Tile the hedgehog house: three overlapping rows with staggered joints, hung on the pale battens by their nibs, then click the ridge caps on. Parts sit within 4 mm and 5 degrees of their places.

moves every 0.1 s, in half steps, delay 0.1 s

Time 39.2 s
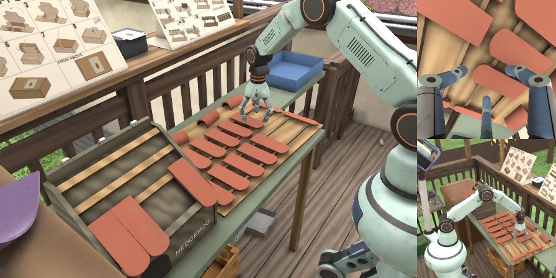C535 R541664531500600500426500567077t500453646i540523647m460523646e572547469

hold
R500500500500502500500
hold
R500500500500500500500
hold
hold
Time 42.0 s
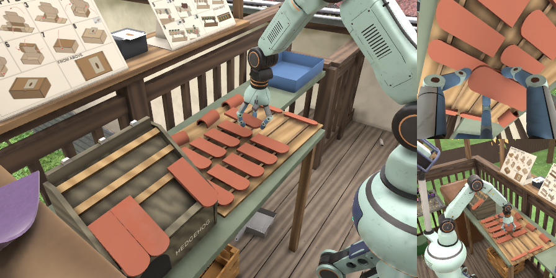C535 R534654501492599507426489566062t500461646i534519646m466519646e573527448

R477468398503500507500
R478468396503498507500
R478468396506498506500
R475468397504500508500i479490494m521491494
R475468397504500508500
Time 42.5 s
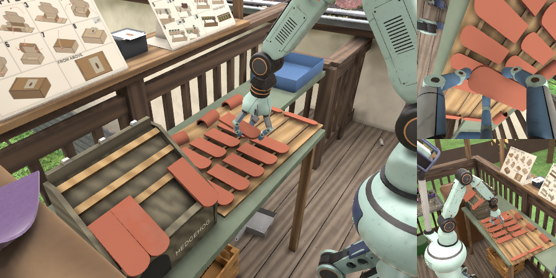C535 R527645472486598513426481565062t500461646i534519646m466519646e577515430

R477468398506498506500
R477466395506498506500
R477468398504500508500
R477470398503500507500
R473470397503498507500
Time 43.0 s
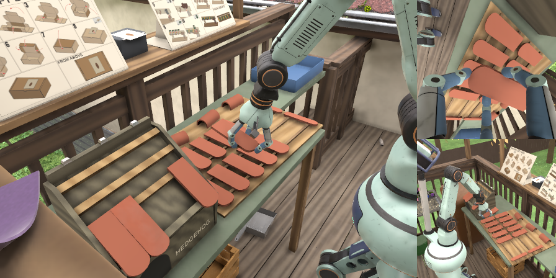C535 R520636444480596518427473563062t500461646i534519646m466520646e586509415

R465472397503498507500
R456478401504500505500
R449484403504500505500
R439490408502500504500
R433494414501500503500
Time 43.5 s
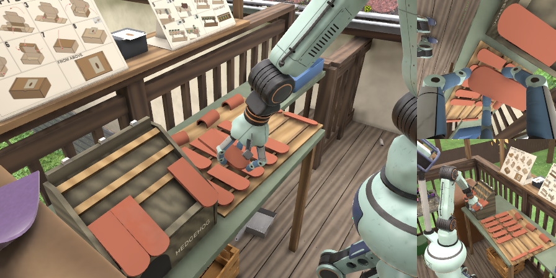C535 R510630417475594522428466561062t500461646i534519646m466520646e586508408

R426500417501500503500t500513497i479491494
R424502420
R424506423501498503500
R428512428
R450522449501500503500m522491493
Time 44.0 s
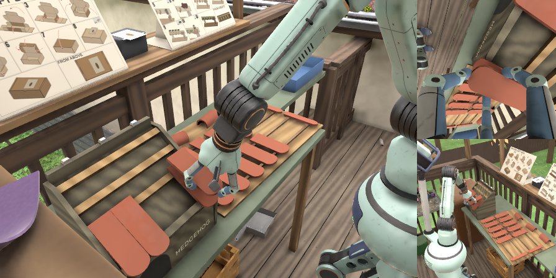C535 R490630395473593524429464560062t500462646i534520646m466520646e570515399

R472528474
R489520491
hold
Ri478491493
hold
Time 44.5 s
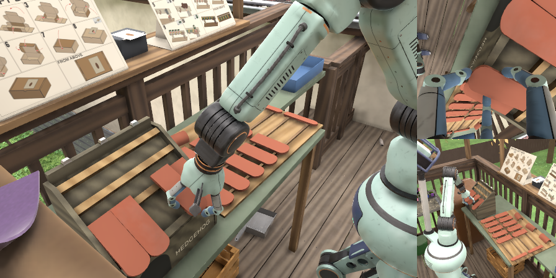C535 R482635387472593524429463560062t500462646i534520646m466520646e562520395

R500500500
hold
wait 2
R495506504499498502500
R490516508
R489520509497500501500
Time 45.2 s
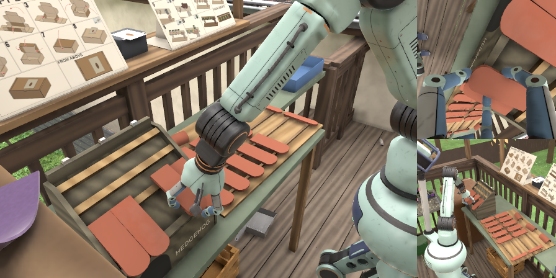C535 R482636388472593523429463560062t500462646i534520646m466520646e561521395

R492518509497500501500
R500512507
R507506504t500509498i483494496m517494496
R505502503t500503499i494498499m506498499
Rt500499500i501500500m499500500
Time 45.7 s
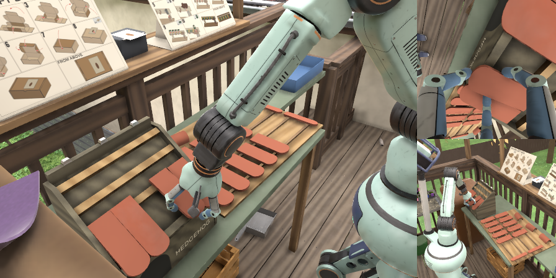C535 R481640389471593522429464560062t500462646i534520646m466520646e560522395

Rt500497500i502501500m497501500
Rt500495500i503502500m496502500
Rt500493500i504503499m494503500
Rt500495501i504503500m494504501
Ri502501500m494504501
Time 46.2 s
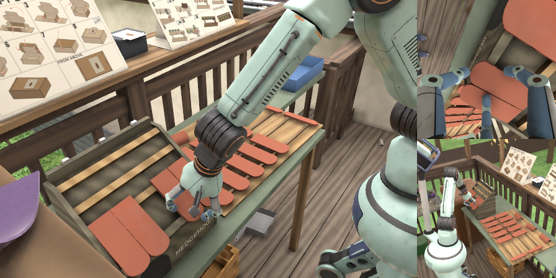C535 R481640389471593522429464560071t500456646i538522647m463521646e560522395

Rm495503501
Rm495503500
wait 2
R508484496
R519466493498500499500m497502501
R541460511497500498500m501499500
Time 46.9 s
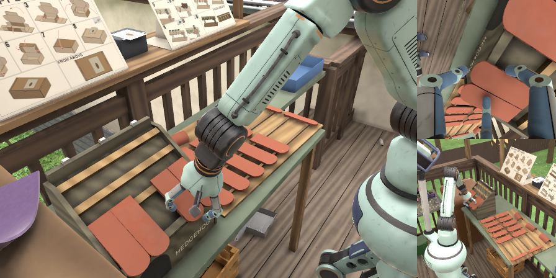C535 R482638389471593522429464560079t500453647i541523646m457525646e561521395

R560464536495500497500m503498500
R571476560494502494500
R572488575496502492500
R573492581496502492500
R573496581494502491500
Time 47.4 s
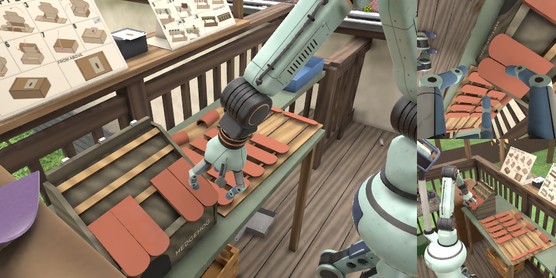C535 R497631400475595518428469562078t500453647i541523646m459524647e576512403

R572504582494500491500
R568510585496500492500
R565518587496502492500
R560526586496502492500
R556532588496502492500
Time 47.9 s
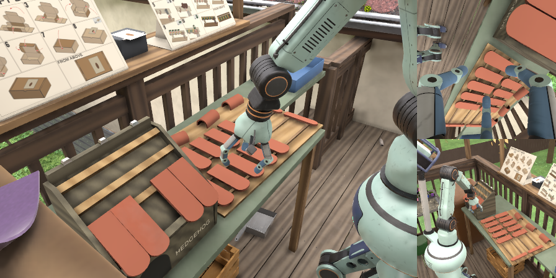C535 R517632423481597513427477564078t500453647i541523646m459524647e588507410

R553538586496502492500
R552542588496500492500
R552544588498500492500
R549544588497500493500
R549544588496500492500
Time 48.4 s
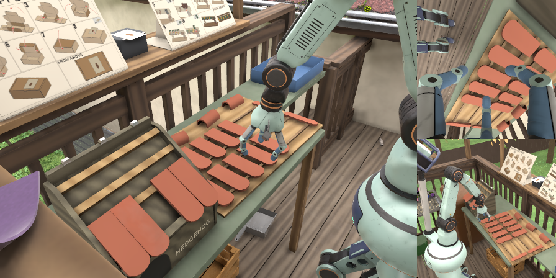C535 R534644449489599508426486566078t500453647i541523646m459523647e583511421

R549544588497500493500
R552544588497500493500
R550544587497502493500
R550544587497502491500
R549544588497500491500
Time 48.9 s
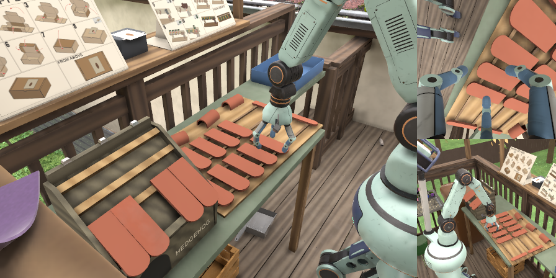C535 R546655470494600503426493567078t500453647i541523646m459523647e579517435

R546542582497500493500
R537534566498500496500
R526522544499500497500
R513510523
R503504507501500498500
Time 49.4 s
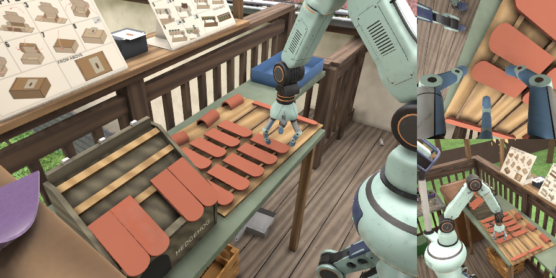C535 R558664489499600499426500568078t500453647i541523646m459523647e577526451

R500500500
hold
hold
hold
hold
R498516499
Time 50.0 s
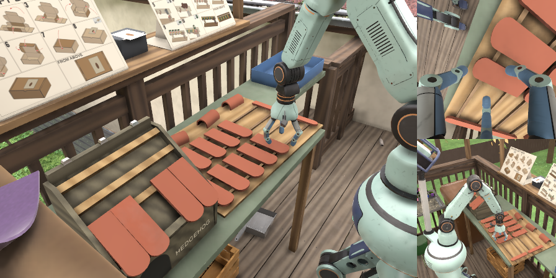C535 R558665490500600500426500568078t500453647i541523646m459523647e577526451

R498530499
R498538499
R498534499500498500500t500506500i495497500m505497500
R498530499t500502500i498499500m502499500
R500522500t500507499i491495499m509495499
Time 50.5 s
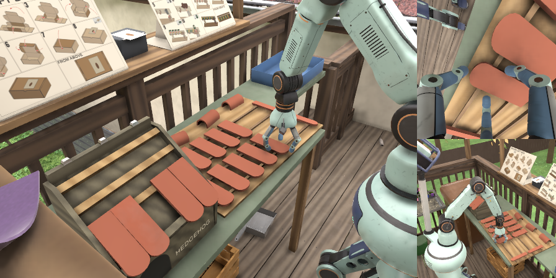C535 R558673490500600500426500567073t500456647i539522647m461522647e574531455

R500512500t500505500i496498500m504498500
Rt500505500i499500500m504498500
Rt500502500i496498500m504498500
Rt500508498i488493497m512493497
R500498500t500514496i480488494m519489494
R500482500t500515496i479488494m520489494
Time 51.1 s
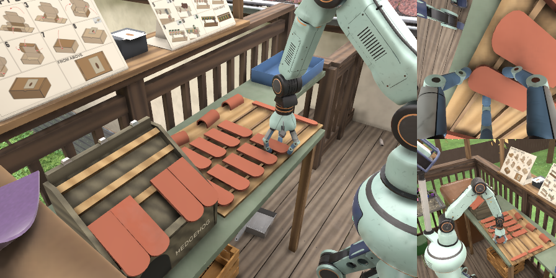C535 R558675490500600500426500567063t500461646i535520646m466520646e573533457

R499460497i480489494
R491440482502500501500m520490494
R479430464502500504500
R465436441504498508500
R455450424505498511500
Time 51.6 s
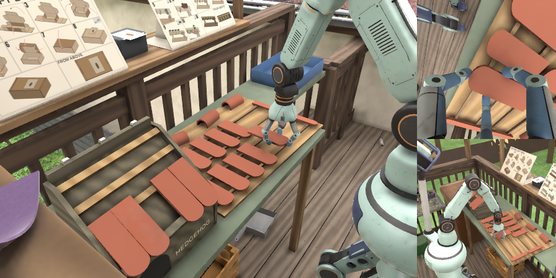C535 R554661485498600501426497567062t500462646i534519646m466519646e577524448

R449458415504498512500
R449458415502498511500
R450458416502498511500
R449458415504498512500
R449458415504498512500
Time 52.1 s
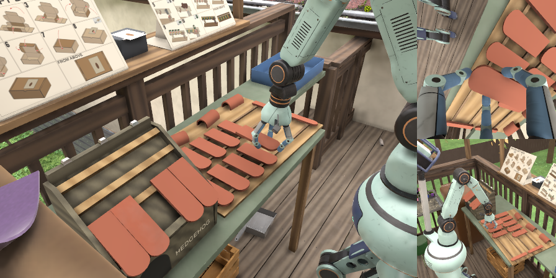C535 R540650462488599506425487565062t500462646i534519646m466519646e581514429

R449458415504498512500
R449458415504498512500i480491494m520491494
R449458415504498512500
R449458415502498511500
R447460414502496511500
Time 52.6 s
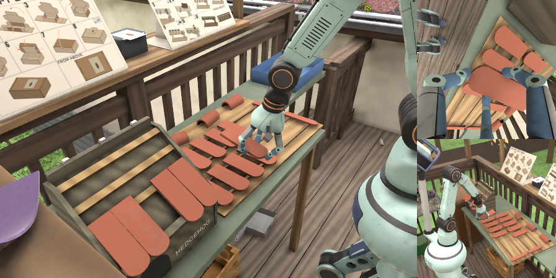C535 R526639439477597510426476563062t500462646i534520646m466519646e588508415

R444464414503496509500
R440468414503498509500
R436476416503500509500
R435484418502498508500m521492494
R432490418501498506500
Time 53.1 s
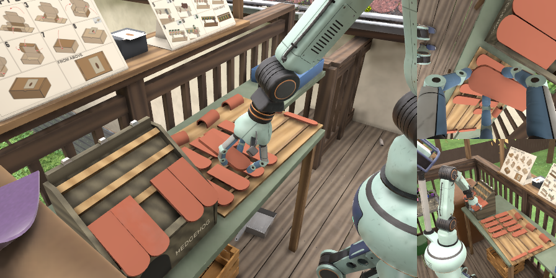C535 R510630416469594513427468561062t500462646i534520646m466519646e589507409

R428496420
R427500422499500504500
R427502422
R427500422501498503500
R426502424501498503500
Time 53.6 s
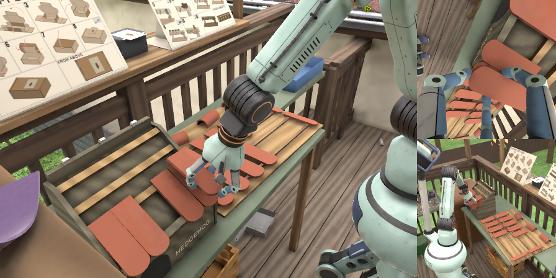C535 R490630394467593514428465560062t500462646i534520646m466520646e576512403

R428506425501500506500
R433512431
R453520452
R475528473499498502500i479491494
R491518489
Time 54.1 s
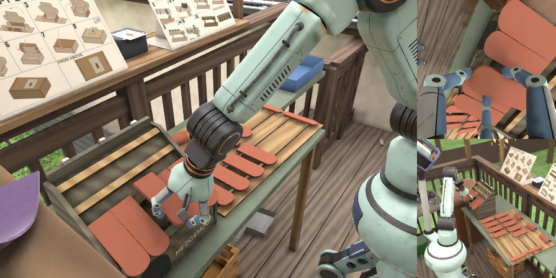C535 R474633377465593515429464560062t500462646i534520646m466520646e561521393

hold
R502500501
R501500503
hold
hold
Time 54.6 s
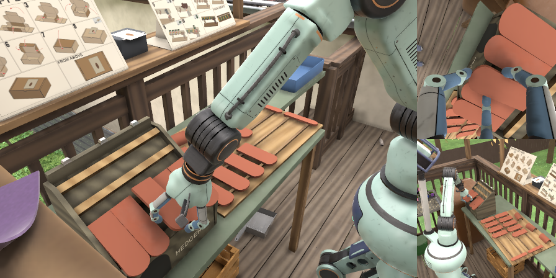C535 R473635377464592514428463559062t500462646i534520646m466520646e559523392

Rm522492493
R500498500502500501500
hold
hold
R497510505
R492518509501498498500
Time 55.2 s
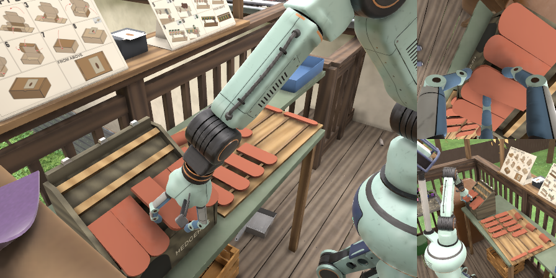C535 R473636377464592514428463559062t500463646i535520646m466520646e559523392

R493516507506500494500t500512497i478491493
R493512503511504491500
R497510498510506492500
R499508497506504494500t500509498i483493496m517494496
Rt500503499i494498499m506498499
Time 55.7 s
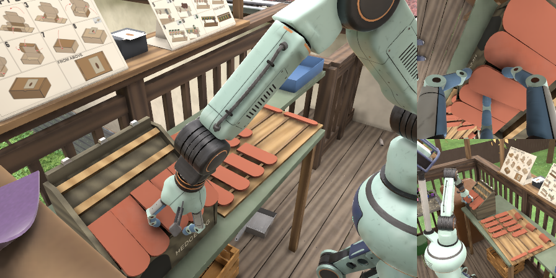C535 R472640378471593521427464559062t500462646i535520646m466520646e554528390

Rt500499500i501500500m499500500
R500500500502500501500t500497500i502501500m497501500
Rt500495500i504502500m496502500
Rt500492500i505503500m494503500
Rt500494500i503502500m494503500
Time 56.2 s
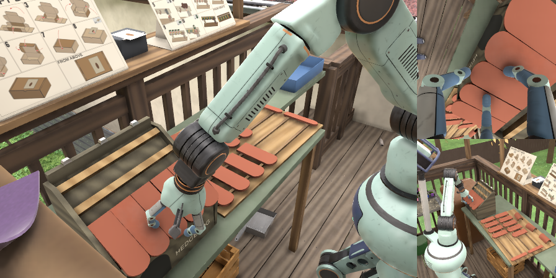C535 R472640378471593522428463558070t500458646i538522647m463521646e554528389

Rm496502500
hold
hold
R509482494
R520466492500498500500t500506501i495497500m504498501
R540460512499492497500t500512501i490494500m510494501
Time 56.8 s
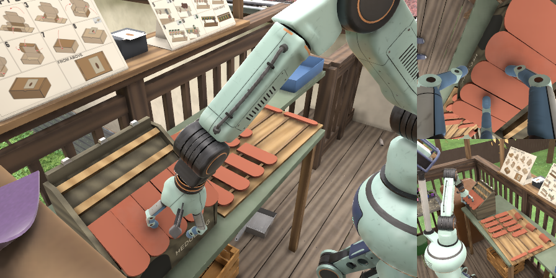C535 R472638378471593522428463558078t500453646i540523647m459524646e555527389

R556466538501486496500t500512500i490494500m510494500
R567478562500480493500t500502499i496498499m504498499
R572488575500476493500t500508498i490494497m510494497
R573492581500474493500t500503499i496498499m504498499
R575492582501474491500t500509498i490494497m510494497
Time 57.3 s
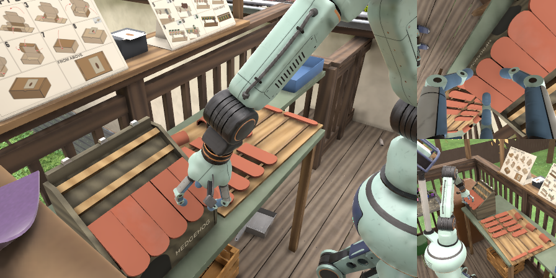C535 R487631389471594518418466547055t500464646i530517646m469518646e569516398

R573494581503476492500t500498501i503502501m498501501
R572496580503476492500i504502502
R572498582501476491500
R568502585501476491500
R563508586502476494500
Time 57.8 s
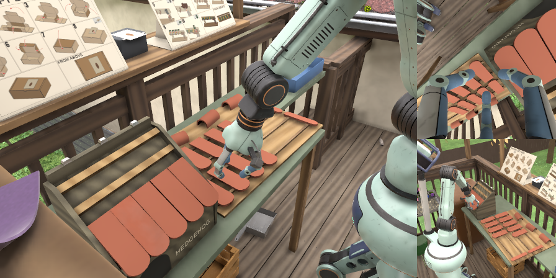C535 R508629411474596512408472526050t500467646i529516646m471517646e586508408

R562512587502476494500
R561516589503476492500
R558520590503476492500
R553524589503476492500
R552528591503478492500
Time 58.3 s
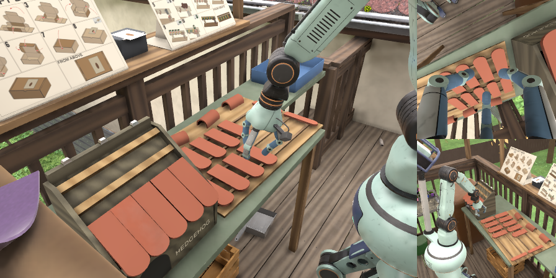C535 R527634437478597506403478502052t500466646i529517647m471517646e593506413

R552528591503478492500
R554528592502478494500
R553528593502478494500
R553528593503476492500
R552530591503476492500
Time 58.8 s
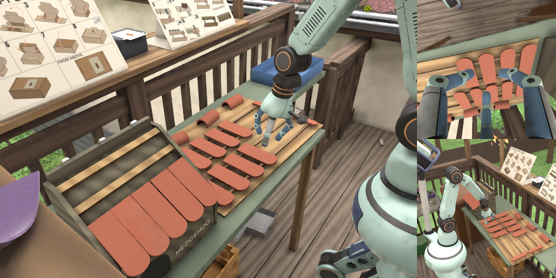C535 R540640459482598503403482485052t500466646i529517647m471517646e589509422

R552530591503478492500
R553528593503478492500
R552528591503478492500
R554530592503478492500
R554528592502478494500
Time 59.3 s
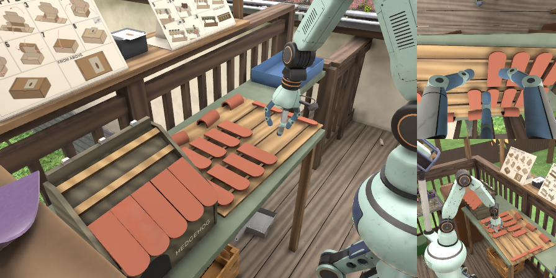C535 R555648484487599501407488465052t500466646i529517647m471517646e586515438

R552528591502478494500
R552528591503478492500
R552528591503478492500
R554528592503478492500
R552528591502478494500
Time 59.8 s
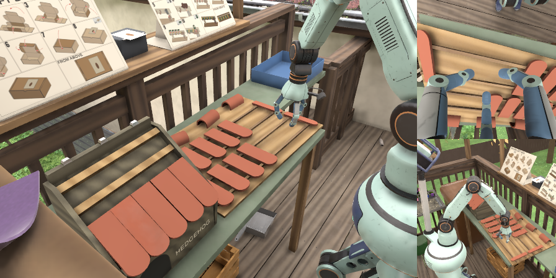C535 R571656511493600499417494444052t500466646i529517647m471517646e589527460

R551528590503478495500
R552528591504478493500
R551526585503480492500
R539520567502484494500
R526514547502490497500
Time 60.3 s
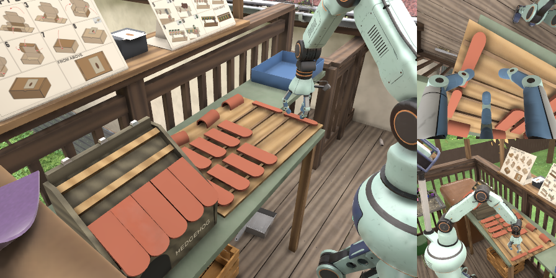C535 R584663533499600499428499430052t500466646i529517647m471517646e593538472

R513506523
hold
hold
R498500499500498500500
hold
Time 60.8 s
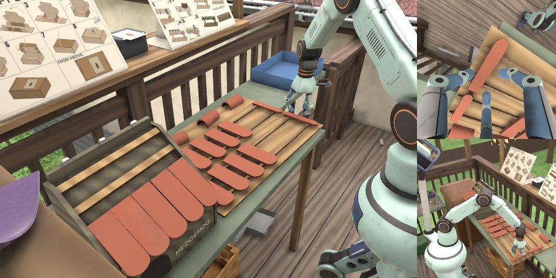C535 R588665539500600500432500427052t500466646i529517647m471517646e594542476

R500500500500500500500
R500500500
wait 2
R501516498
R501532498
R501538498
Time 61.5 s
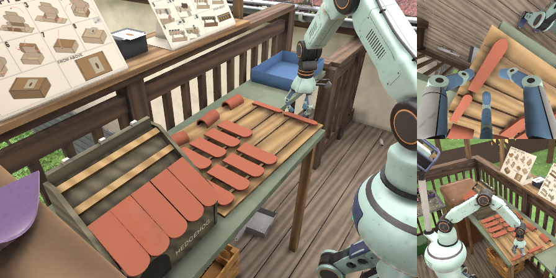C535 R588666539500600500432500427052t500466646i529517647m471517646e594543477

R499536497t500505500i494497500m504497500
R499530497t500511500i489494500m510494500
R501522498t500511500
R500512500t500501500i497498499m502499500
Rt500503498i496496497m503497498
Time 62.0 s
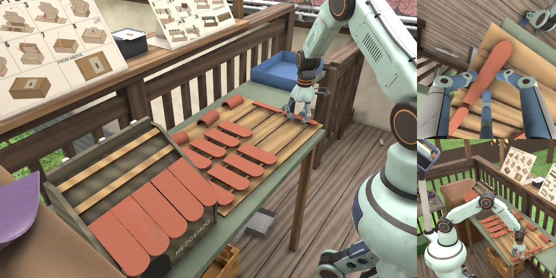C535 R588674538500600500432500427037t500473647i522514647m477514647e594547480

Rt500508496i492492494m508493495
Rt500510496i491492495m509492495
R500498500t500512496i490491496m510492496
R500480500m508492496
R498460496i492491496m507492497
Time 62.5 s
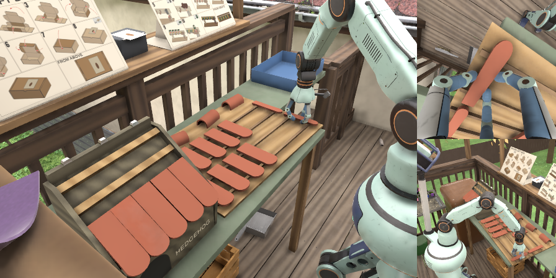C535 R588675538500600500432500427033t500473646i519513645m480513645e593548480

R485440480502500501500m505493497
R468432462503498502500
R450440442502498504500
R437456429504500505500i494490496m505492497
R432462423504500505500
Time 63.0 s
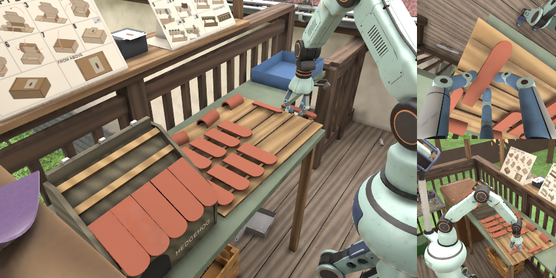C535 R582661531498600502433500426032t500473646i518512645m481512645e592535470

R431464420504498505500
R433464421503498507500
R433464421503498507500i495490496m504492497
R433464421504498508500
R433464421504498505500
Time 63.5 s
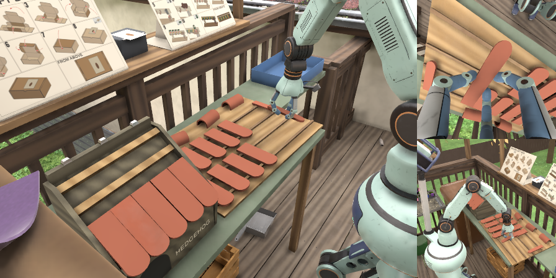C535 R561650507492599507434500425032t500472647i519511645m481511645e585520447

R433462421504498505500t500513495i495490497m503492498
R431462420503498507500
R431464420503498507500
R431464420503500507500
R433464421504500505500i496490497m502492498
